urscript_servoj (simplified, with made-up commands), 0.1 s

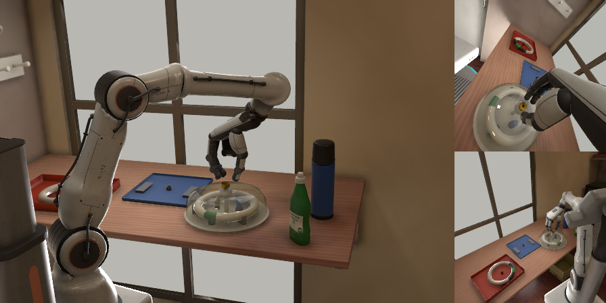R joints 33 16 85 -6 118 -155, 514 -163 898, -1 1 -100, 16 99 1, 32, tips 22 39 177, 34 93 178, 9 93 178, -14 57 94, -30 55 85. Torso joints 278. Base. Camera -749 -806 1433, 85 43 -31, 44 -90 -3
servoj([0.5824, 0.2841, 1.4775, -0.1093, 2.0667, -2.7134])
rq_move(194)
set_thumb([0.022, 0.039, 0.177])
set_index([0.034, 0.093, 0.178])
set_middle([0.009, 0.093, 0.178])
set_ring([-0.014, 0.057, 0.094])
set_little([-0.030, 0.055, 0.085])
set_torso([0.278])
set_base([0.000, 0.000, 0.0000])

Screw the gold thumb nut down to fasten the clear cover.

servoj([0.5796, 0.2782, 1.4938, -0.1030, 2.0466, -2.7063])
set_thumb([0.022, 0.040, 0.176])
set_middle([0.009, 0.094, 0.178])
set_ring([-0.014, 0.057, 0.095])
